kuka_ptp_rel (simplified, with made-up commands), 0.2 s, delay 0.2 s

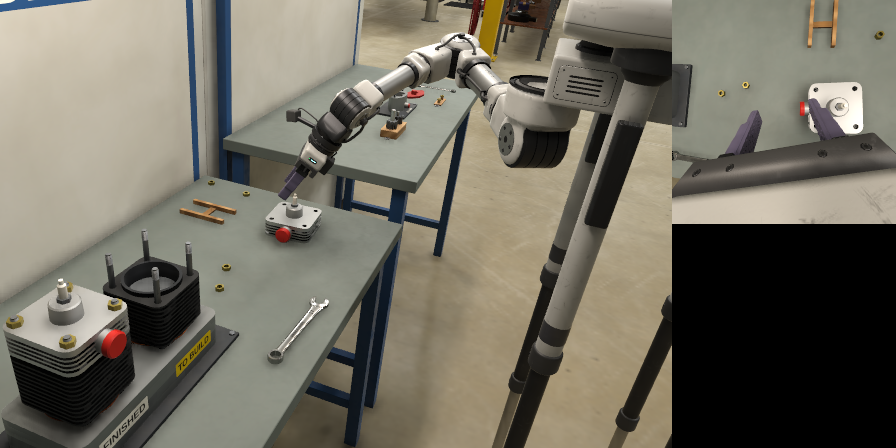R joints 59 103 -95 132 -114 62 66, 713 69 164, 52 14 -84, 27 -96 0, 66. Torso joints 669. Base. Camera 241 1099 695, 28 -83 -48, -93 -36 8

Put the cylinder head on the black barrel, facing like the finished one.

PTP_REL {A1 5.55, A2 -1.25, A3 -2.22, A4 -0.41, A5 -0.65, A6 -4.48, A7 -6.54}
